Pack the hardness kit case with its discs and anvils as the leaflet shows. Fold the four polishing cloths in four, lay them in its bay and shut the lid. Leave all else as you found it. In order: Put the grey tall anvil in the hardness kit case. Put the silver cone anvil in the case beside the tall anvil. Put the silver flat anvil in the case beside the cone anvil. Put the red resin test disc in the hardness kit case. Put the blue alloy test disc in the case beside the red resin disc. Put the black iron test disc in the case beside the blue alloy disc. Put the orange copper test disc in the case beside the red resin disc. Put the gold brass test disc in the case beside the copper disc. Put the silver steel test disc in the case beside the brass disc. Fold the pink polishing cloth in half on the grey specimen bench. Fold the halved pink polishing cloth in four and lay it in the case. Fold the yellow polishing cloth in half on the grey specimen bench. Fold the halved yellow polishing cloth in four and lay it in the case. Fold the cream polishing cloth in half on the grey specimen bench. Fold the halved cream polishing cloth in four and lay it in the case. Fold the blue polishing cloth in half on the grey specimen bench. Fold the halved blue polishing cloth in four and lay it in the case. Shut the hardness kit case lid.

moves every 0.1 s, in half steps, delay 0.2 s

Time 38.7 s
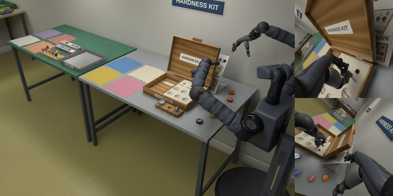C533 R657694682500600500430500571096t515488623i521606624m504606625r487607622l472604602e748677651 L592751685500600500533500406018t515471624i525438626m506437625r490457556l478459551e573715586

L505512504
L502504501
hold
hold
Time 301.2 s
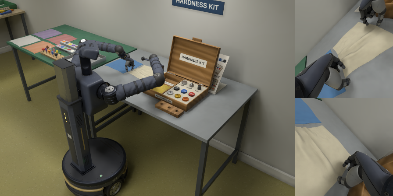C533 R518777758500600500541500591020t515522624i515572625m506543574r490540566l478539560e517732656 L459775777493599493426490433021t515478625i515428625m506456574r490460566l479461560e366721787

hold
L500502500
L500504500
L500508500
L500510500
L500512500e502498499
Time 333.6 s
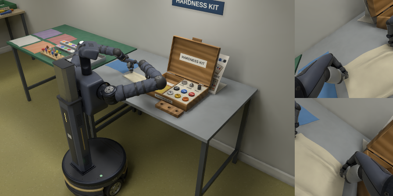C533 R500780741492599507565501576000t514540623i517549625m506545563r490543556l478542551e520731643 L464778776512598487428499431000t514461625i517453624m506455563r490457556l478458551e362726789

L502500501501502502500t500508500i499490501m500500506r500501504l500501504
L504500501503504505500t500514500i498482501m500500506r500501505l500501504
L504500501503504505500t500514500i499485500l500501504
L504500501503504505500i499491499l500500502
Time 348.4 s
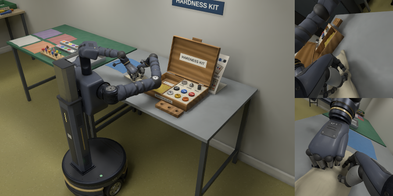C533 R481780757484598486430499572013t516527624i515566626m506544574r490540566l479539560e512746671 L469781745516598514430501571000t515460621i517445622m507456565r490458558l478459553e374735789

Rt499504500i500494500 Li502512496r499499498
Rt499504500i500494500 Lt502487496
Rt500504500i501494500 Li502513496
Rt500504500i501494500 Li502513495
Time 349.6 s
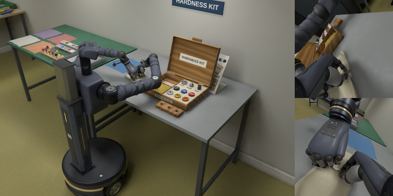C533 R482780757485598486430500572000t516536625i517551626m506544573r490540565l479539559e512746671 L469781744516598514430501571000t516460623i518445624m507455563r489457556l478459551e374735789

Rm500500497r500500497
Rm500500497r500500497l501501498 Li502516493
Rm500500497r500500497l500500498 Lt503482493i503516493
Rm500500497l500500498
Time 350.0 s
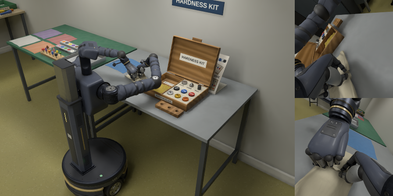C533 R482780757485598486430500572000t516536625i517551626m506544569r490540561l479540555e512746671 L469780744516598514430501571000t515461623i516446624m507455563r489457556l478459551e374735789

R500504500m500500497r500501497l500500498 L499502502
R500500500m500500497l500501498 L499500502
R500494500m500500497 L500494500
R500488500m500501498r499501499l500501499 L500486500
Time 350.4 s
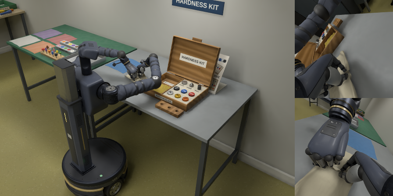C533 R482780757485598485430500572000t516536625i517551626m506544565r491541558l479540553e512746671 L469780744516598514430501571000t515461623i516446624m507455563r489457556l478459551e374735789

R500482500l500501499 L500480500
R500478500r499501499 L501478498
R502478501r500501499 L501478498
R502478501r500502499 L500478500
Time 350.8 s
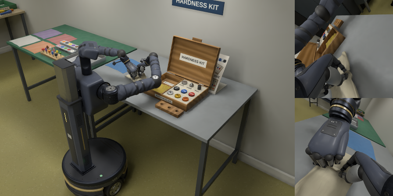C533 R482777757485598485430500572000t516536625i517551625m506545563r490542557l478541551e512744671 L469777744516598514430501571000t515461623i516446624m507455563r489457556l478459551e374733789

R499480502 L498480499
R499480502 L498480499
R500484500 L500484500
R502488501 L501490498
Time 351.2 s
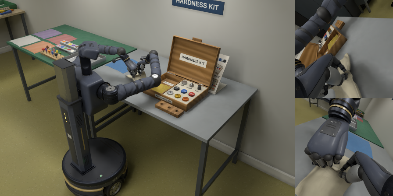C533 R482773757485598485430500572000t516536625i517551625m506545563r490543556l478542551e512743672 L469773744516598514430501571000t515461623i517446624m507455563r489457556l478459551e374732789

L501494498
R500498500
hold
hold
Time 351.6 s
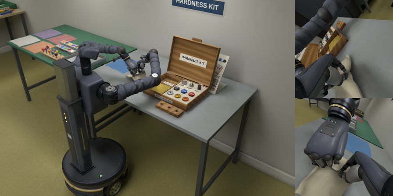C533 R482771757485598485430500572000t516536625i517551625m506545563r490543556l478542551e511741672 L469771744516598514430501571000t515461623i517446624m507455563r489457556l478459551e375731789

R500492500 L498494499
R500484500 L498484499e497484497
R500474500 L498472499
R500464500500498500500 L501464498502500501500
R500458500e493472509 L501458498
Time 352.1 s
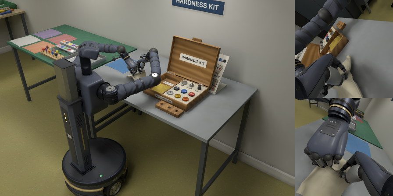C533 R482769757485598485430500572000t516536625i517551625m506545563r490543556l478542551e511741673 L469768744516598514430501571000t515461623i517446624m507455563r489457556l478459551e374730788

R500456500e493468504 L500454500
R500454500 L498454499500498500500
R500452500 L500452500
R502452501501498498500 L501452498
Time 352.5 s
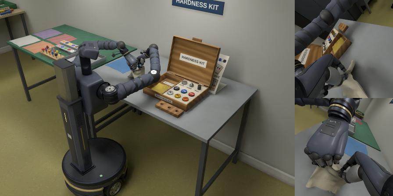C533 R482759757485598485430500571000t516536625i517551625m506545563r490543556l478542551e510735674 L469759744515598514430501571000t515461623i517446624m507455563r489457556l478459551e375725787

R503454497 L504454495
R505456491500498500500 L506456487499498502500
R509460484 L509460482
R515470475500496500500 L516470473502496501500e520470483
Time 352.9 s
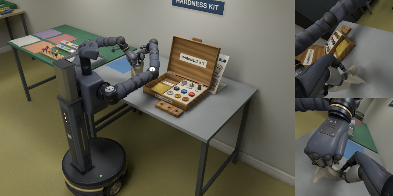C533 R482749757485598485429500570000t516536625i517551625m506545563r490543556l478542551e508730675 L469749744515598514429500570000t515461623i517446624m507455563r489457556l478459551e376721786

R521482469500494500500 L522482467502494501500e522470481
R523490463500494500500 L524490461500494500500
R526494462500496500500 L526494460
R525498463498496499500 L526498460501496498500
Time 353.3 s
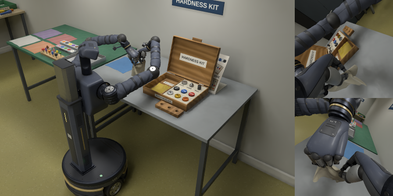C533 R486743751486598485427500568000t516536625i517551625m506545563r490543556l478542551e509728673 L473743738514598515427500568000t515461623i517446624m507455563r489457556l478459551e381715782

R525500463498496499500e514502473 L526500460501496498500
R523504463500496500500e516502467 L526504462500496500500
R525506463500496500500 L526504462500496500500
R524506465 L525504463
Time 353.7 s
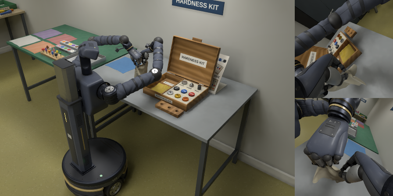C533 R491743743486598484425500566000t516536625i517551625m506545563r490543556l478542551e512728667 L479743729514598516425500566000t515461623i517446624m507455563r489457556l478459551e388712778

R521504471500498500500 L521504469500498500500
R515504477500498500500 L515504477e517490484
R511504484 L511502484498498499500
R504502493500498500500 L505502491
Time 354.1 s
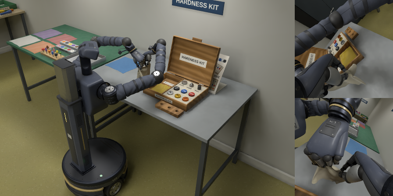C533 R496744736487598484424500564000t516536625i517551625m506545563r490543556l478542551e515730660 L484744722513598516423499564000t515461623i517446624m507455563r489457556l478459551e395710773

hold
hold
hold
hold
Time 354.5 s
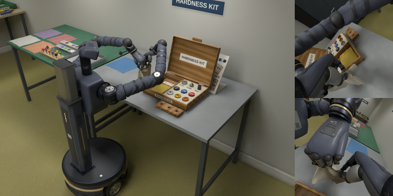C533 R497744734487598484423500564000t516536625i517551625m506545563r490543556l478542551e516730659 L485744720513598516423500564000t515461623i517446624m507455563r489457556l478459551e396710772

hold
hold
hold
hold
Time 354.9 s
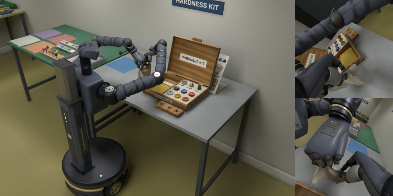C533 R497744734487598484423500564000t516536625i517551625m506545563r490543556l478542551e516730659 L485744720513598516423500564000t515461623i517446624m507455563r489457556l478459551e396710772

hold
hold
hold
hold
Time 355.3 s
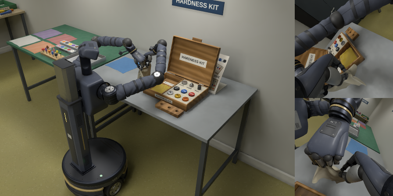C533 R497744734487598484423500564000t516536625i517551625m506545563r490543556l478542551e516730659 L485744720513598516423500564000t515461623i517446624m507455563r489457556l478459551e396710772

hold
hold
hold
R505502497 L503502497
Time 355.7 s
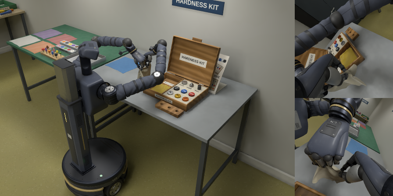C533 R497744734487598484423500564000t516536625i517551625m506545563r490543556l478542551e516730659 L485744721513598516423500564000t515461623i517446624m507455563r489457556l478459551e396710772

R508506494 L506506493
R513510489 L512510489
R516514486 L517514484
R520516483 L520516481
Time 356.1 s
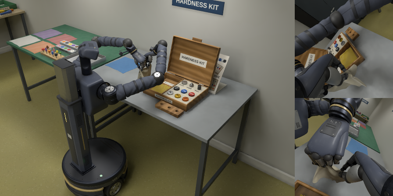C533 R498746733487598484423500564000t516536625i517551625m506545563r490543556l478542551e517731658 L487745719513598516423500564000t515461623i517446624m507455563r489457556l478459551e397710771

R522516481 L522516481
R524514482498500499500 L523514479499500498500
R524514480497500497500e504498485 L523512479497500495500
R523512479495500495500 L523512479497500495500
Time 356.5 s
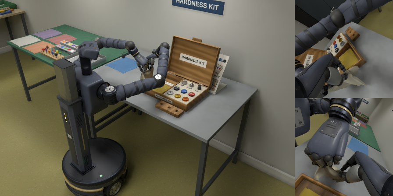C533 R502749730487598484423500564000t516536625i517551625m506545563r490543556l478542551e518733655 L491749716513598515423500564000t515461623i517446624m507455563r489457556l478459551e401711769

R523510479495500495500 L523512479497500495500e516502488
R524510480495500495500 L524512480495500495500e516502488
R524512480497500495500 L524510480495500495500
R524512482497500495500 L523510479495500495500
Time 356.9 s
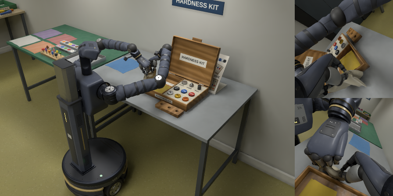C533 R508751725490598481423505564000t516536625i517551625m506545563r490543556l478542551e519733651 L496751711516598513423504564000t515461623i517446624m507455563r489457556l478459551e405712767

R524512480495500496500 L523512479497500495500
R524512480495500495500 L523512479497500495500
R522512481495500495500 L523512479495500495500
R522512481495500495500 L523512479495500495500
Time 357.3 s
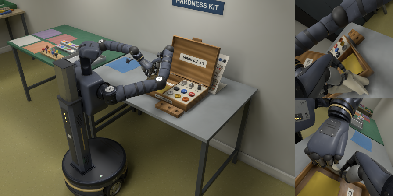C533 R514754721493597478423509564000t516536625i517551625m506545563r490543556l478542551e519734649 L502754707520597511423509564000t515461623i517446624m507455563r489457556l478459551e409714764

R524514480495500495500 L523514479495500495500
R523514479495500495500 L523516479494500492500
R522514481494500492500 L522516481494500492500
R521516483494500492500 L522516481495500495500
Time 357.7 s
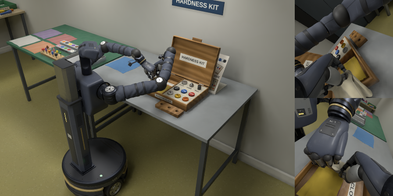C533 R519757716497597475424514563000t516536625i517551625m506545563r490543556l478542551e520735646 L507757702524597507424514563000t515461623i517446624m507455563r489457556l478459551e413717762

R521514483495498495500 L522514481495500495500e514506487
R522514481495498495500 L520514483494500492500
R519512485495500495500 L517512484
R512510489 L512510489497500497500
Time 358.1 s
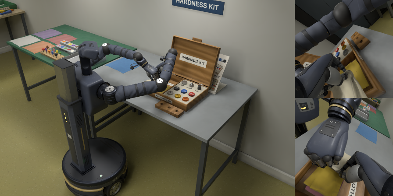C533 R524760712502596471424520562000t516536625i517551625m506545563r490543556l478542551e520736644 L512760698528596503425520563000t515461623i517446624m507455563r489457556l478459551e417719760

R509506492497500497500e500494494 L509504492497500497500
L504502495499500498500
hold
hold
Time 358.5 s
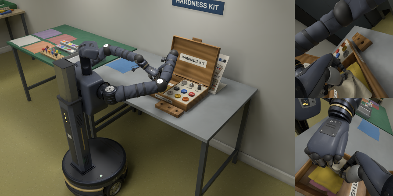C533 R527762710505595468425524562000t516536625i517551625m506545563r490543556l478542551e521736643 L515762696531595501425524562000t515461623i517446624m507455563r489457556l478459551e419721759

hold
R502502499 L502502499
R505506495499500498500 L505504495499500498500
R509510492 L509510492497500497500
R511512491497500497500 L509514490497500497500
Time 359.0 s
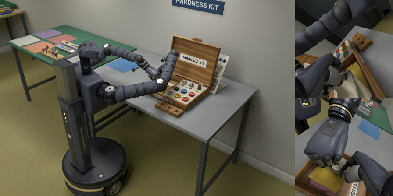C533 R527762710505595468425525562000t516536625i517551625m506545563r490543556l478542551e521735643 L516762696532595501425524562000t515461623i517446624m507455563r489457556l478459551e419721759

R513514489497500495500 L512516489497500497500
R516516488495500495500 L514516487497500495500e512524495
R516516486495500495500 L515516485495500495500e514530496
R514518487495500495500 L515516485495500495500e511532497
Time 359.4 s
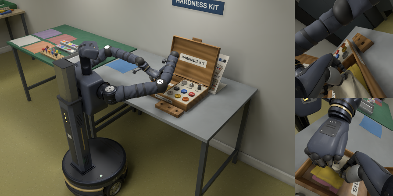C533 R530766707508594466426529561000t516536625i517551625m506545563r490543556l478542551e521736641 L519766693535594498426528561000t515461623i517446624m507455563r489457556l478459551e421725757

R514518487495500495500 L514516487495500495500e511532497
R514518487495500495500 L514518487495500495500e512530495
R513516489495500495500 L514518487495500495500e509530496
R513514491497500495500 L512516489495500495500e507528498
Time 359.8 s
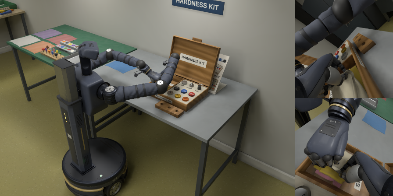C533 R533769704511592463427533560000t516536625i517551625m506545563r490543556l478542551e521737640 L522769690538593495427533560000t515461623i517446624m507455563r489457556l478459551e423730757

R510510495497500495500 L508510494497500495500e504522499
R505508495 L505506495
L503504497499500498500
hold
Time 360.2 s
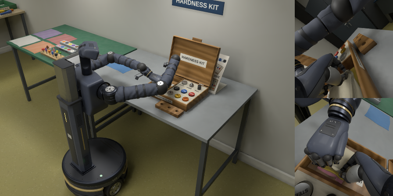C533 R536772702515591461429537559000t516536625i517551625m506545563r490543556l478542551e521738639 L524772688541591493428537559000t515461623i517446624m507455563r489457556l478459551e425737756

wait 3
Rt501524490
Rt501517494i503486494m500499502r500499502l500500501 L498498499t502489496i502510496m500500502r500501502l500500501
Rt500503498i500504500m500500506r500499504l500499503 Lt501502500i500498500m500500504r500502506l501501503
Rt498493499i497515501m500499510r500496507l501498507 Lt500510501i498490501m500502508l500501505
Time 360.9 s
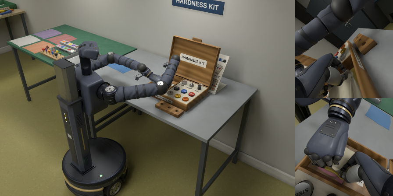C533 R536772702515591461429537559000t516536625i517551625m506545563r490543556l478542551e521738639 L525773688542591493429538559000t515461623i517446624m507455563r489457556l478459551e425737756

Rt497490500i495515500m500499508r500498507 Lt500512501i498488501m500501508l500501504
Rt498490500i497512499m500499505r500499505 Lt500510501r500500502
Rt499496500i499504499m500500502r500500502l500500502 Lt500504501r500500502l501500502
Rt500499500i500500499r500500502 Li500499500m499500502
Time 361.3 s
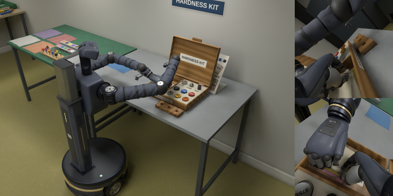C533 R536772702515591461429537559007t515532624i516563626m506544572r490540563l479540557e521738639 L524772688542591493429538559006t515468624i515437625m507457571r490459562l478460556e425737756

R500498500i500499500 Li500501500r500500502l500500502
L499498502r500500502
Rt500502500 Ll500500501
R498496499t501507499i501496499m500500499r500500499l500500499 L500496500r500500502
Ri501495499m500500497r500500497l500500497 L500496500l501501501
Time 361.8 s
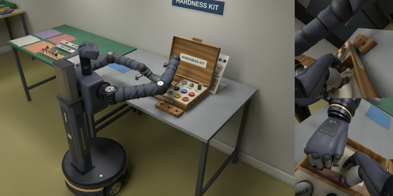C533 R536772702515591461429537559013t515527624i515566625m506544574r490540566l478540559e521738639 L524772688542591493429538559012t515473625i515434625m506457574r490459565l478460558e425737756

R500496500t500498500i500501500m500500501r500501500l500500501 L500496500
R499496502i499503501m500500501r500500501l501500501
L498496501
R498498499
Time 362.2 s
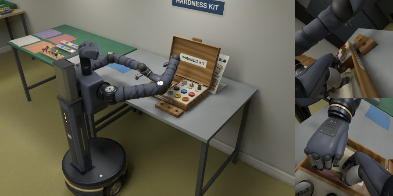C533 R536771702515591461429537559010t515529624i515565625m507544574r490540565l478539559e521738639 L524771688542591493429538559012t515473625i515434625m506457574r490459566l479461560e425737756

R498498499
R500498500 L500498500
Rl500499501
hold
